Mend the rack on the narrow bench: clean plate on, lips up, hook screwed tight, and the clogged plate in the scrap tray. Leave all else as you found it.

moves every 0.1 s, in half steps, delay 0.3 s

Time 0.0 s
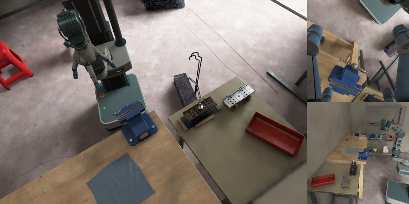C558 R411679406500600500596500528160t500407658i593500658m500593658r407500658e385651462

hold
R500496500
R500484500e500484500
R500468500e499466502
R500454500e500454500
R500444500e504454495
R500446500e504456495
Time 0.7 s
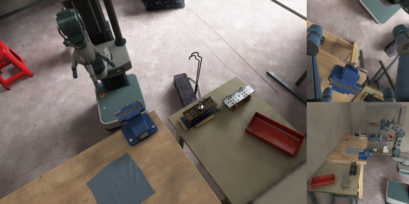C558 R411675406500600500596500528160t500407658i593500658m500593658r407500658e386648462

R500454500e501458498
R500458500e500458500
R500458500e499458502
R500458500e499458502
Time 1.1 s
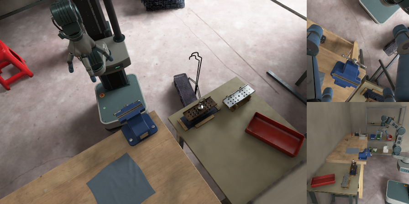C558 R411664406500600500596500528160t500407658i593500658m500593658r407500658e386638461

R500460500e499458502
R500466500e496458505
R500478500e497466507
hold
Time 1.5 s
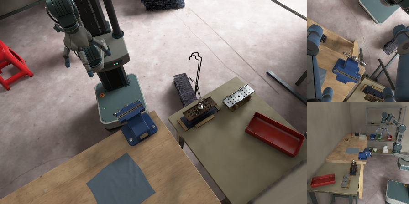C558 R411656406500600500596500528160t500407658i593500658m500593658r407500658e386630461

hold
hold
hold
hold
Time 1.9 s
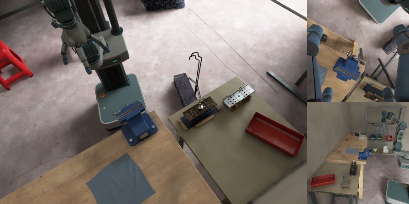C558 R411653406500600500596500528160t500407658i593500658m500593658r407500658e385625462

B500500502
B500500508
B500500518
R500500500 B500500528
R502500501 B500500537
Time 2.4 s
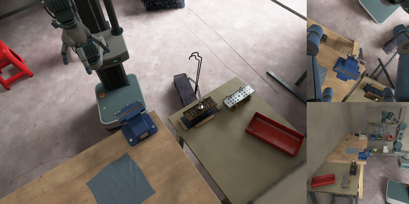C558 R412653406500600500596500529160t500407658i593500658m500593658r407500658e386625462

B500500545
B500500552
B500500558
B500500564
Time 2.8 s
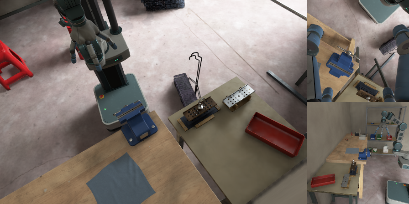C558 R423653410500600500592500539160t500407658i593500658m500593658r407500658e392625463

R501500502 B500500570
B500500574
B500500578
B500500580
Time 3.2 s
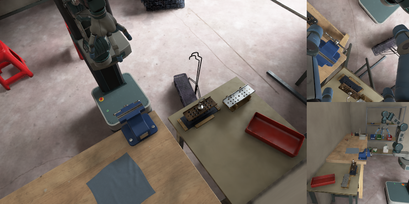C558 R443653421500600500583500556160t500407658i593500658m500593658r407500658e401625467

B500500581
B500500581
B500500581
B500500579
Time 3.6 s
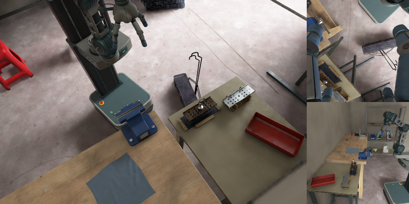C558 R463653439500600500567500574160t500407658i593500658m500593658r407500658e412625474

B500500575
B500500571
B500500566
B500500560
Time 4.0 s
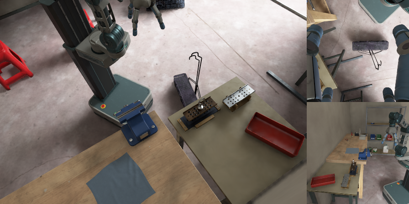C558 R479653462500600500548500588160t500407658i593500658m500593658r407500658e421625483

B500500552
R500500498 B500500545
B500500537
B500500528
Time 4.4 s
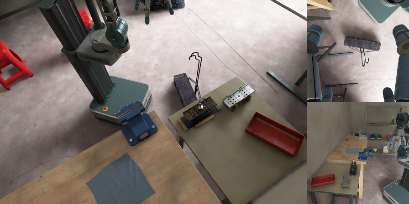C558 R487653482500600500531500595160t500407658i593500658m500593658r407500658e426625492

B500500519
R500500498 B500500510
B502500501
B509500491
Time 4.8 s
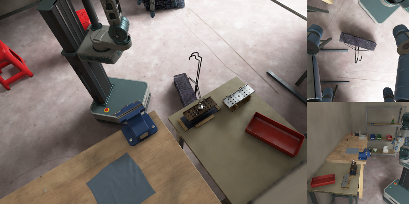C558 R490653492500600500522500598160t500407658i593500658m500593658r407500658e428625496

R500500498 B518500480
B528499469
R503500496 B537499460
B545498454
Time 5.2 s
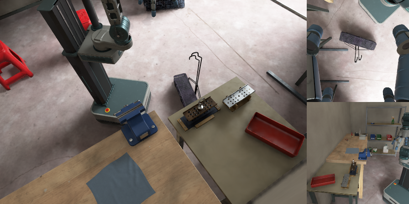C558 R493653489500600500524500597160t500407658i593500658m500593658r407500658e431625494

B552497448
R500502498 B558497441
R500502496 B562496438
B566496434
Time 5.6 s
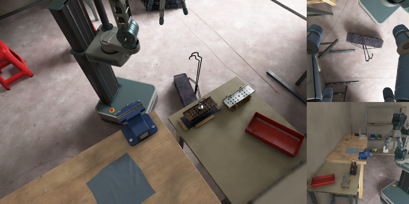C558 R506653467500600500537500593160t500407658i593500658m500593658r407500658e446625482

B568496432
B568496432
B567495432
B565496435
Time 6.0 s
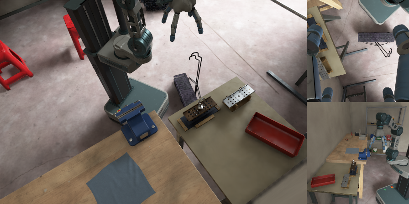C558 R521653433500600500555500584160t500407658i593500658m500593658r407500658e465625460

B561496440
B556497445
B550497450
B543498458
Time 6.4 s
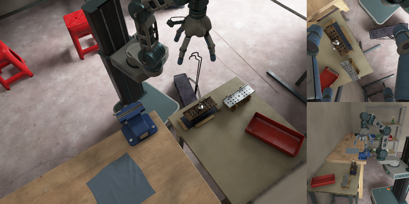C558 R529653397500600500571500571160t500407658i593500658m500593658r407500658e480625434

B534498466
R499498503 B525499476
B516499486
R500498504 B507499495
